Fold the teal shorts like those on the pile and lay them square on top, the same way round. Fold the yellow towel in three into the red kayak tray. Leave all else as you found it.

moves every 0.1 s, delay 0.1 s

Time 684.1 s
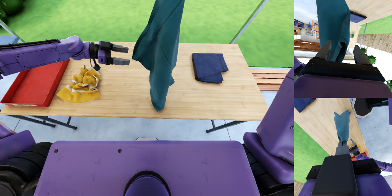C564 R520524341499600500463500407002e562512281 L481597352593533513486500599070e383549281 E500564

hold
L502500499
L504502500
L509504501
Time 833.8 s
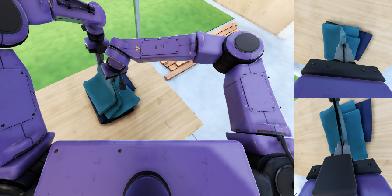C564 R458612329459590517580526554007e563556308 L439613357478596485580526554007e441519292 E500564

R499499499
hold
hold
R502503501499500502500 L502502501499500502500
R505506503498500504500 L505506503497500504500
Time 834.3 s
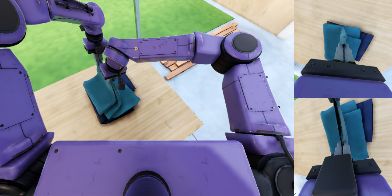C564 R457612329459590517580526554007e563556308 L438613356478596485579526555007e441519292 E500564

R509512507496500505500 L510512506496500505500
R514517510496500506500 L514517510496500506500
R517522514496500506500 L517522513496500506500
R518525514496500506500 L518524514496500506500
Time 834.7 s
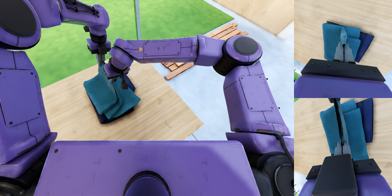C564 R459615331456588514579531554007e566559309 L440616358474595482578532554007e444523295 E500564

R518525513496500506500 L518525513496500505500
R517524513496500506500 L517525512496500505500
R515523512497500506500 L515523511497500505500
R513522510497500505500 L514522510498500504500
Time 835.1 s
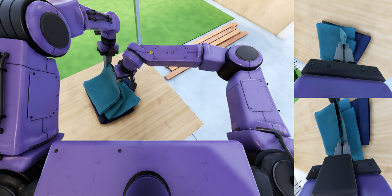C564 R466624335449585510576539552007e575568309 L446624362468592477576540552007e451536303 E500564

R512522509497500504500 L512522509498500504500
R512522509498500503500 L511522508498501503500
R511522508498500503500 L511523508498501503500
R511522508498500503500 L510522508498500503500
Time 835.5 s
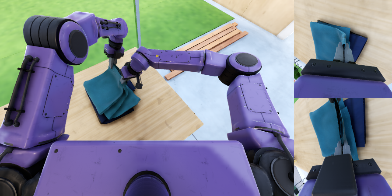C564 R469630338446584508574543551007e578573308 L450630365464590475574544551007e454543305 E500564

R509520507498500503500 L509520507498500503500
R508518506498500503500 L508517506498500503500
R506513504498500503500 L506513504498500503500
R504509503498500503500 L504509503498500503500
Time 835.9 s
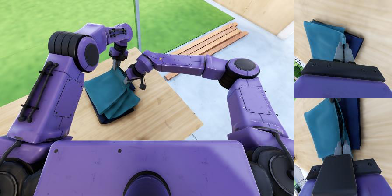C564 R472636340443582506573547550007e581577307 L453637367461588473573547550007e456553308 E500564

hold
hold
R500501500499500501500
hold
